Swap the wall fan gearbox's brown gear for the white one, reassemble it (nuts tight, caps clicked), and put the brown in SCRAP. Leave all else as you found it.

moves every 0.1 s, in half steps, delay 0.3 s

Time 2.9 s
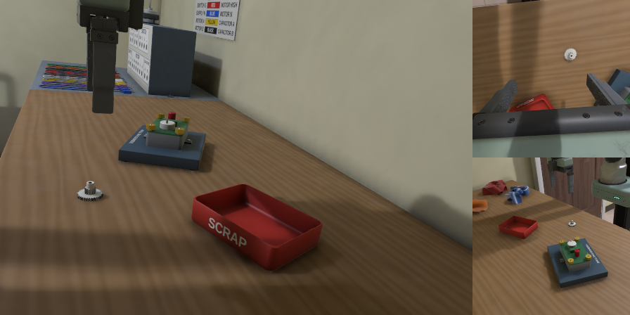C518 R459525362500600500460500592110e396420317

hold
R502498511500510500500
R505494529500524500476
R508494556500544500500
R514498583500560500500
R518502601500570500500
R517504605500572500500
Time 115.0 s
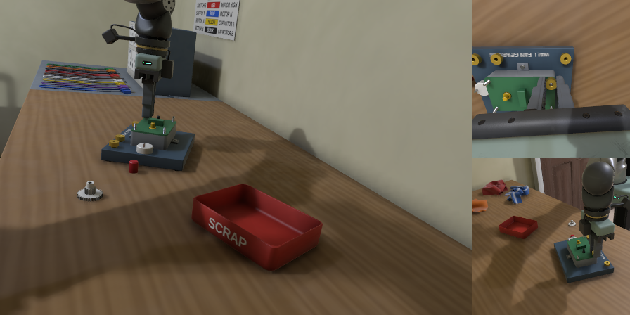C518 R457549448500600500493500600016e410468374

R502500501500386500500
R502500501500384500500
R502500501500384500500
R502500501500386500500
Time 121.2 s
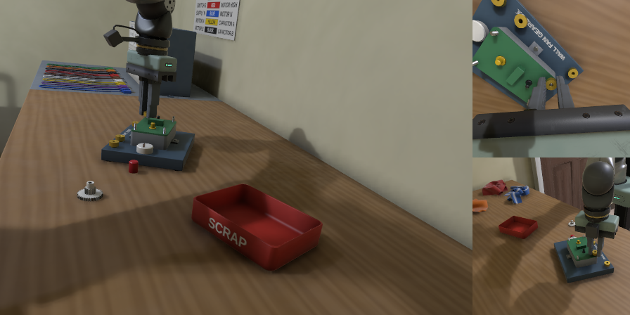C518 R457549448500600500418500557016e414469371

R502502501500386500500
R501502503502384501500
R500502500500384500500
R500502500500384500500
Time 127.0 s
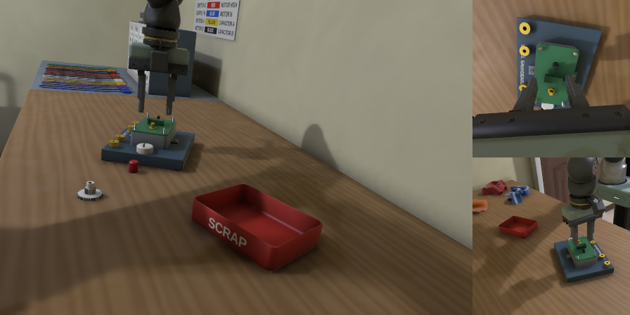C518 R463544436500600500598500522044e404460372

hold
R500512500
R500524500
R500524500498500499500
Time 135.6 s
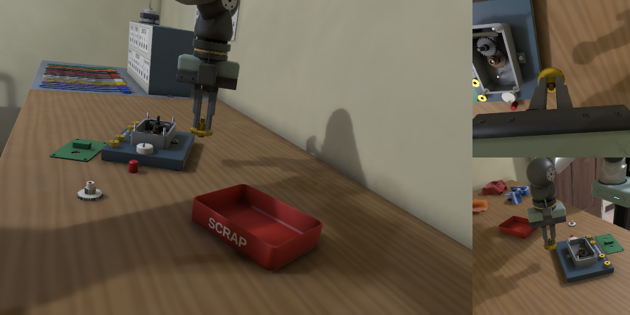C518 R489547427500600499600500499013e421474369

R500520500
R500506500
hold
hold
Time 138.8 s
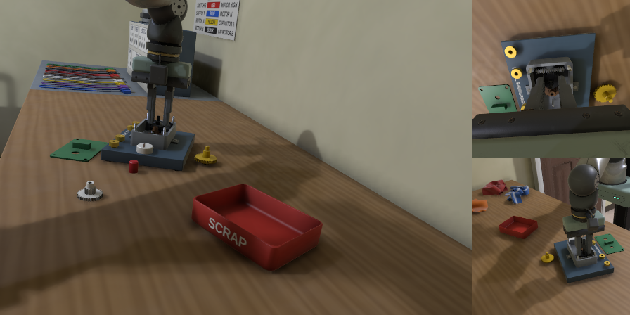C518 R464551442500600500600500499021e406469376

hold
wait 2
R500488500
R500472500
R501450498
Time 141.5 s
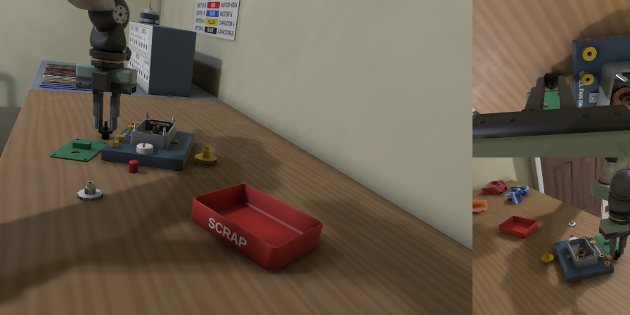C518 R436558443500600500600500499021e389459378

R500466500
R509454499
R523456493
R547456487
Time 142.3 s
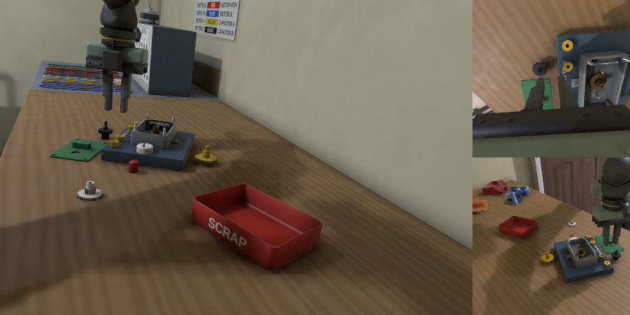C518 R441547442500600500600500499022e391455375

R554512485
R530514491
hold
hold
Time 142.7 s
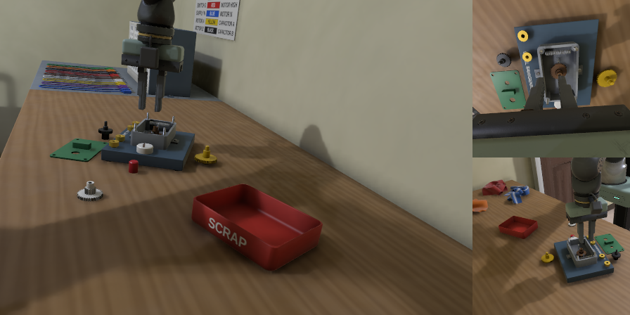C518 R461543436500600500600500499022e401459373

hold
R500526500
R500548500
R499542502
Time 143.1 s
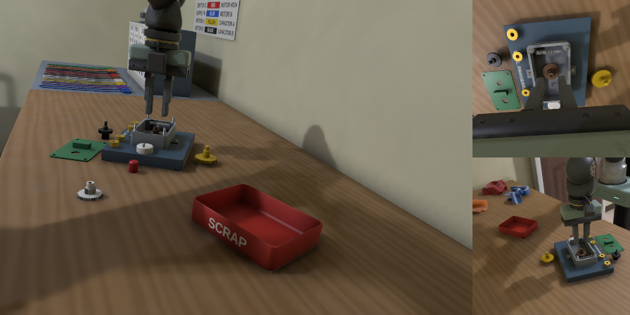C518 R464544436500600500600500499022e404461373

R500520500
R500508500
hold
R500500500500500500479
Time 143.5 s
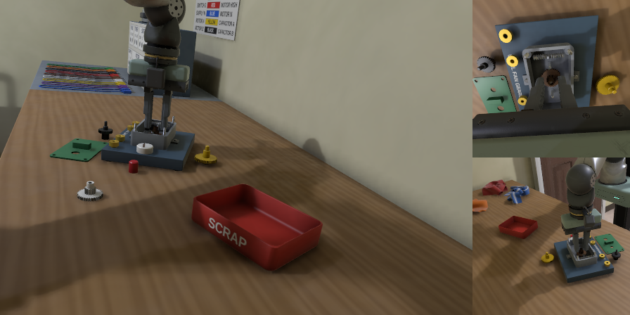C518 R464552436500600500600500499022e405464374

hold
hold
R500500500
hold
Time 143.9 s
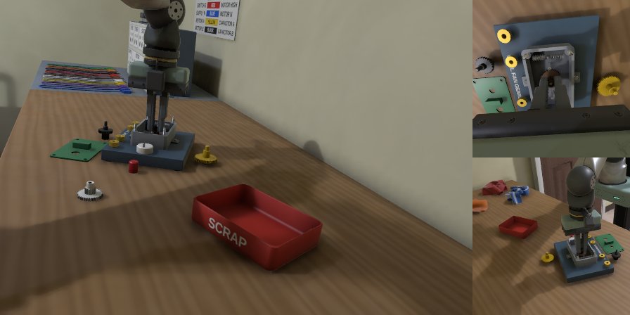C518 R464553436500600500600500499008e405464374

hold
R500486500
R500472500
R500452500
R503440499500498500500
R510452484500486500500
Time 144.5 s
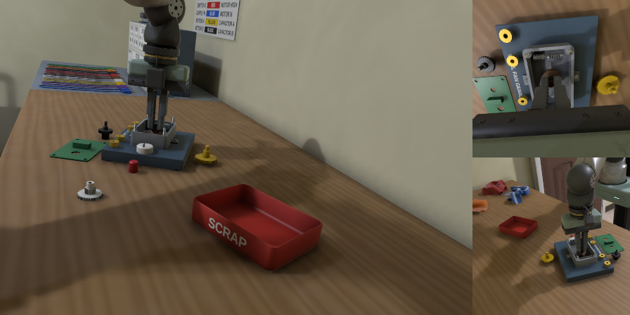C518 R464551436500600500600500499009e405463374

R523478464499468502500
R542488438499448502500
R557490414500434500500
R563492403500430500500
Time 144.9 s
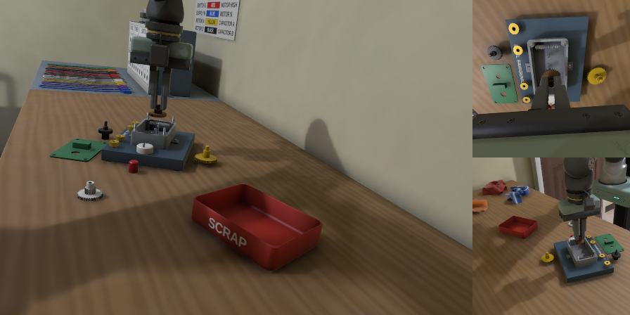C518 R465540433500600500600500507009e404459371

R563498403500428500500
R563504403500426500500
R561506403500426500500
R560508404500428500500
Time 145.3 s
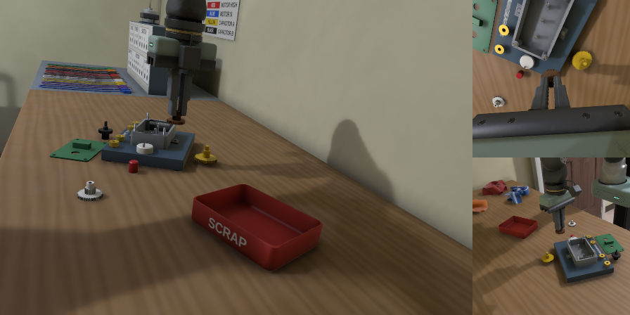C518 R476539417500600500587500549009e411452361

R562512405498428499500
R565516404498426499500
R563518403500426500500
R563520403500428500500
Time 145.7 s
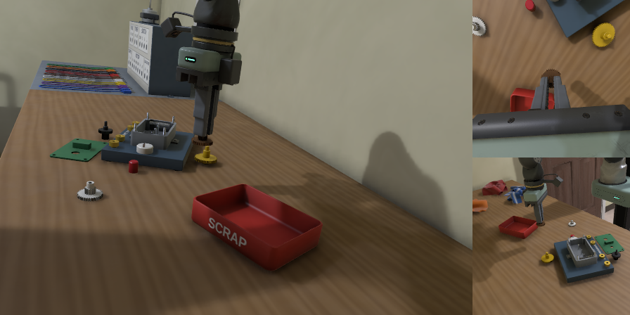C518 R490540395500600500547500588009e420448349

R559520408500430500500
R546520429500442500500
R530518455500458500500
R513510479498478499500
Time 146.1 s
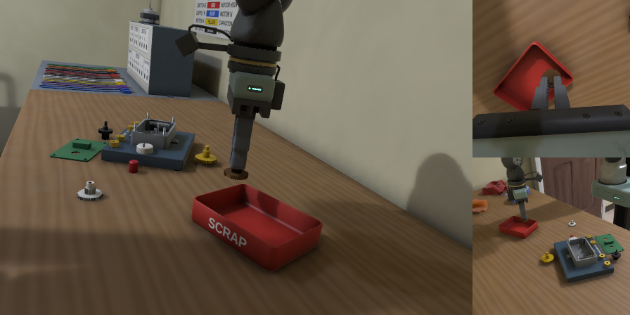C518 R507544371500600500486500599009e431449336

hold
hold
R500500500
R500504500
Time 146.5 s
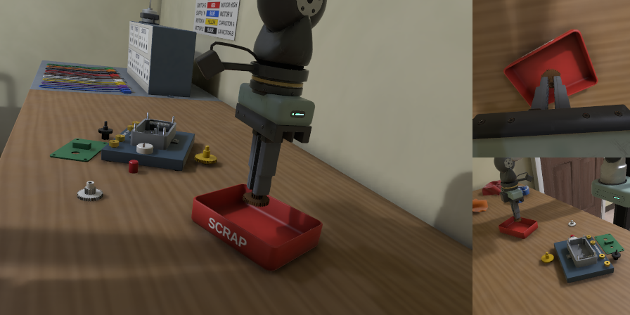C518 R512548362500600500461500592009e437452329

R500520500502500501500
R500538500
R500546500
R500544500
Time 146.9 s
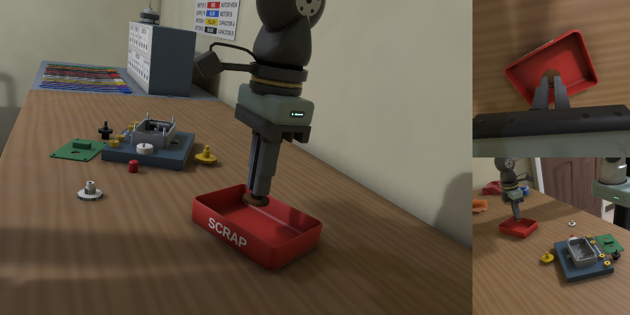C518 R512548363500600500461500592009e436452329

R500532500
R500516500
R500506500
hold
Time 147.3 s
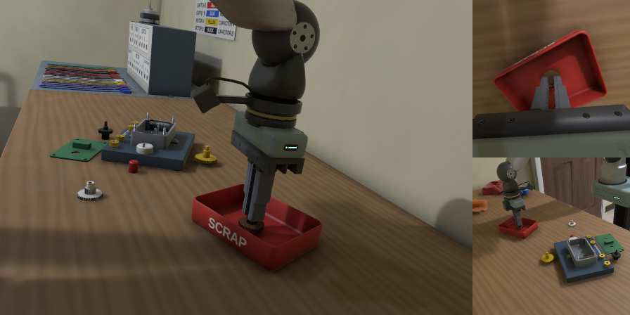C518 R512558362500600500461500592009e439456330

hold
R500502500500498500516
hold
R500500500500500500500
hold
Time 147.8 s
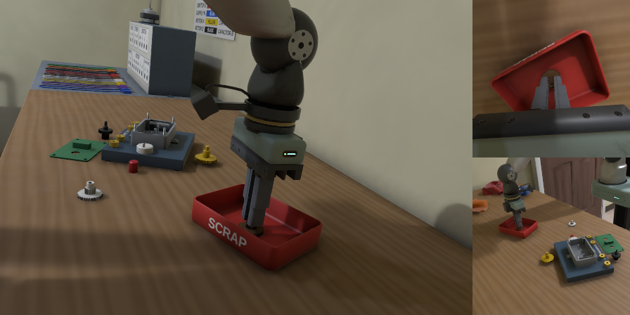C518 R512559363500600500461500592009e440457330

R500488500
R500468500
R490458503500502500500
R473468505500508500500
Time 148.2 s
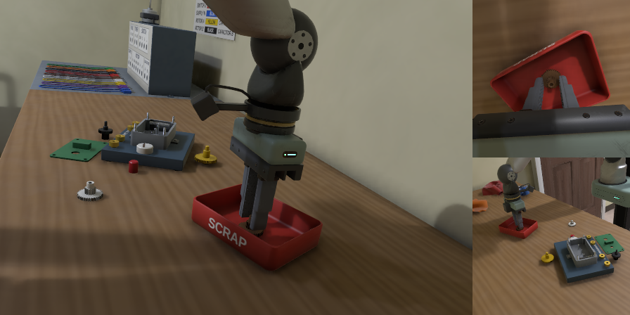C518 R512559362500600500460500592025e440457330

R445478513500514500500
R413478519500518500500
R393480522500520500500
R389484521500522500500
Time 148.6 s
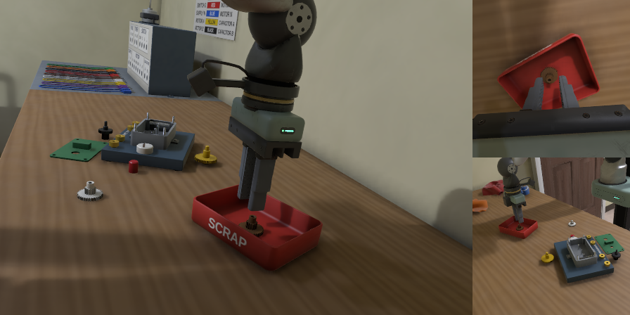C518 R509552363500600500463500593025e436452330

R391488522499522502500
R390492524499520502500
R390498524500520500500
R391502522500522500500
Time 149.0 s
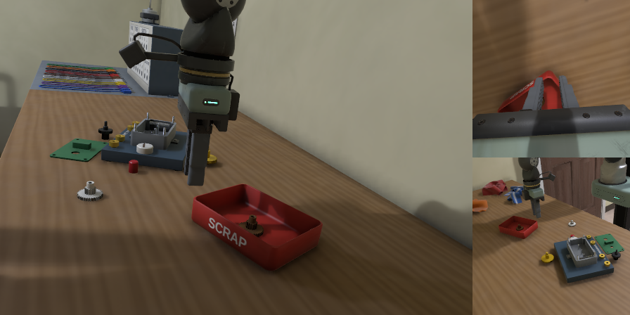C518 R487548367501600501477500597025e422438331

R405508518499520502500
R434512513499514502500
R463510508499508502500
R486504504
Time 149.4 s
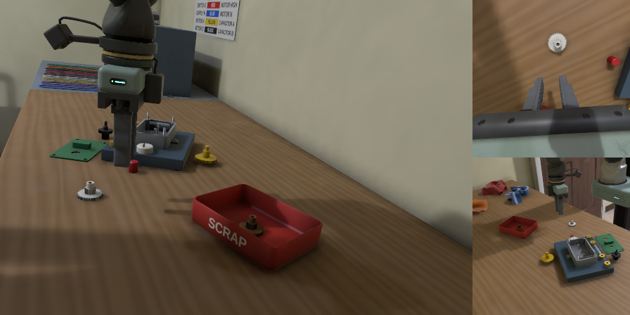C518 R463547372501600501494500600025e407429333

hold
R501500498500500500500
R500500500
hold
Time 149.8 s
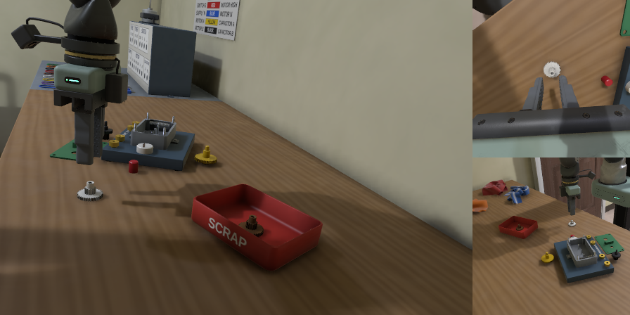C518 R453549374500600500501500600025e402427334

R502510501
R501528503
R501540503
R501542503
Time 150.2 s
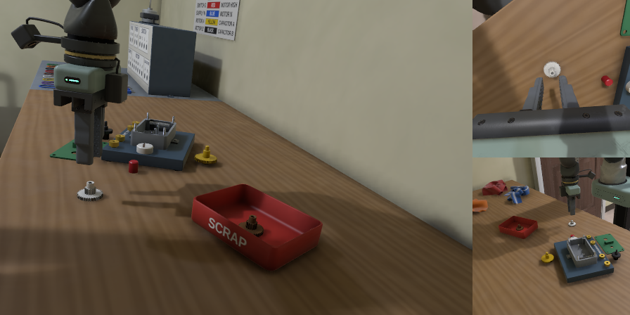C518 R453549374500600500501500600025e402427334

R500534500
R500522500
R500510500
R499504502
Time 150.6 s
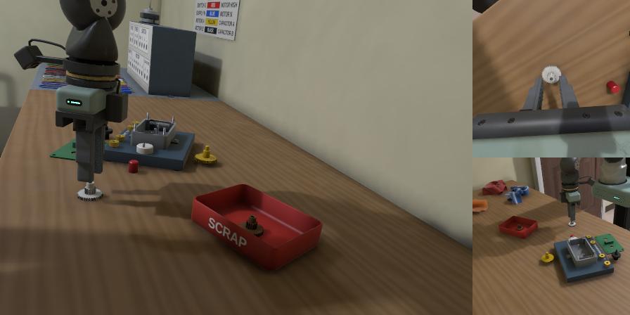C518 R453557375500600500501500600025e406431337

hold
R500500500
R501500498500500500476
hold
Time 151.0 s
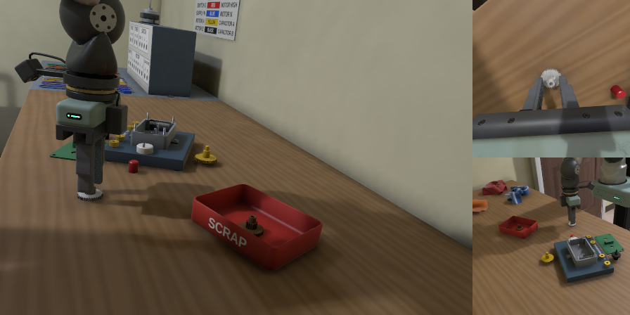C518 R453560375500600500501500600025e407432338

R500500500
hold
hold
hold
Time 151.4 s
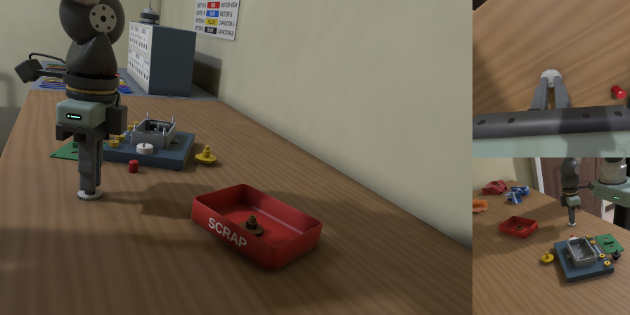C518 R453560375500600500501500600010e408432338

R500496500
R501490503500502500500
R503480516500514500500
R505470534500530500500
R511458561500548500500
R515450586500562500500
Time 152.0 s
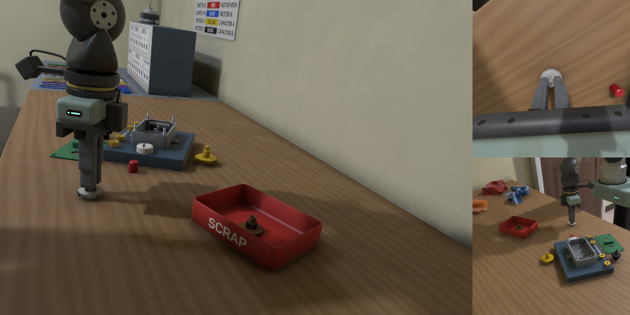C518 R453558375500600500504500600009e407432338

R516452594500566500500
R518454595500566500500
R519456593500566500500
R516462594500566500500
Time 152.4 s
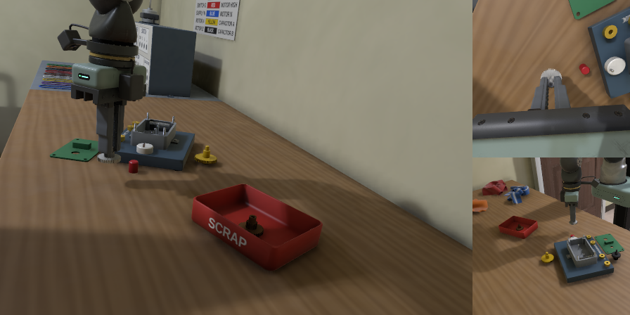C518 R455550388500600500536500593009e403432344

R516474594501568498500
R517488593501568498500
R517502593503566499500
R517512591503564499500
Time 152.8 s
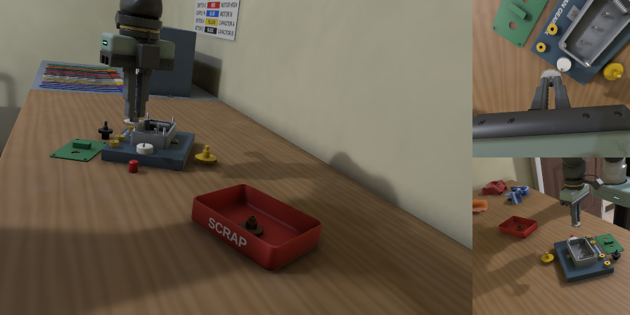C518 R460539412500600499582501558009e401439355

R513514568500552500500
R508516543500536500500
R505518521503520499500
R502522507
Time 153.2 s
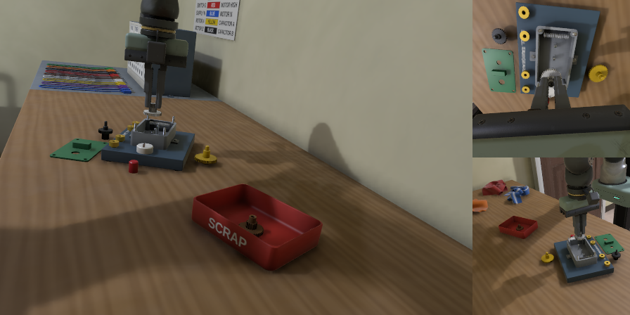C518 R463540432500600499599500512009e402454369

R500520500
R501520498500500500500
R501512498
hold
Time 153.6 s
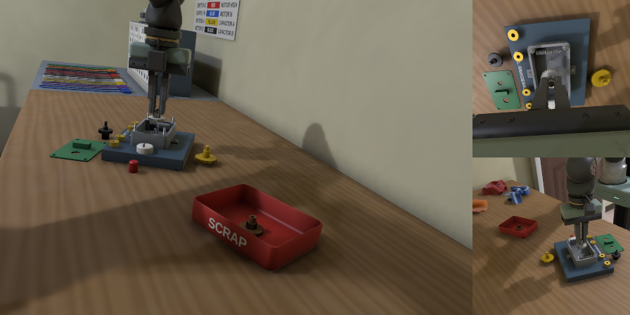C518 R464544436500600500600500499009e403461373

hold
R500500500
R500502500
R500506500
R500510500
R500510500
